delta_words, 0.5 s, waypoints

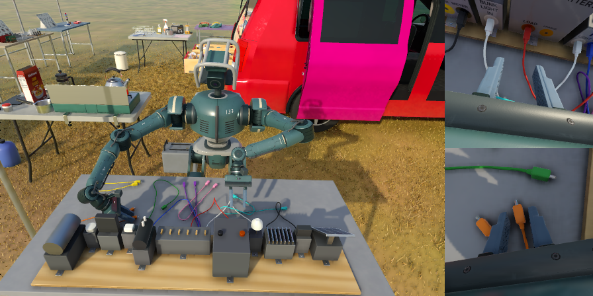R -380 875 843, 62 76 20, 31 -1 -95, 28. L 81 781 828, 0 76 -65, -100 0 1, 42. Base. Camera 894, 1 52 85, 100 -2 0

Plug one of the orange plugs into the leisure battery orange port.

R right 1 down 4 near 1 tipaway 0 close 28 L right 0 B500500500
